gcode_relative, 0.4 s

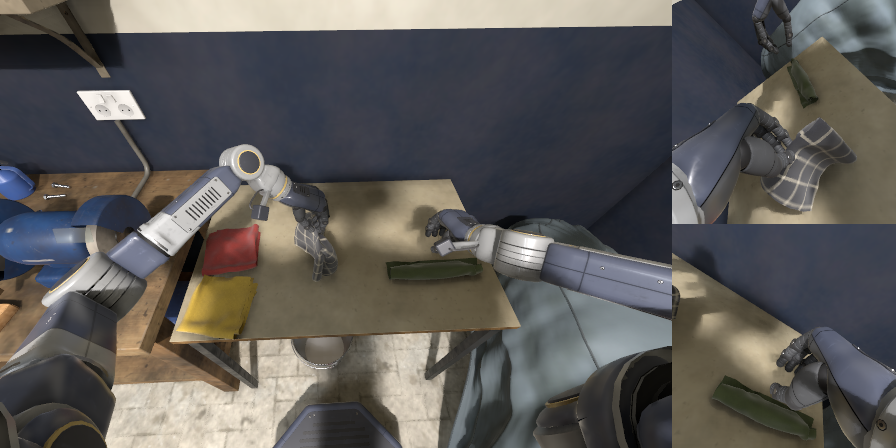R 477 -257 990, 22 13 -97, 97 0 22, 24, tips 15 27 125, 21 66 126, 4 67 125, -13 66 121, -27 69 109. L 535 26 985, 1 -6 -100, -9 99 -6, 0, tips 16 -40 124, 21 -57 124, 3 -53 127, -13 -50 121, -27 -51 109. Base. Head -3 50. Camera 111 -5 1504, 64 -3 -77, -5 -100 0

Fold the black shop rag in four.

T1 G91 G1 X0.0 Y0.0 Z0.0 A0.0 B0.0 C0.0 S24.3
T2 G91 G1 X0.2 Y-0.5 Z6.5 A-0.2 B0.1 C0.0 S0.3
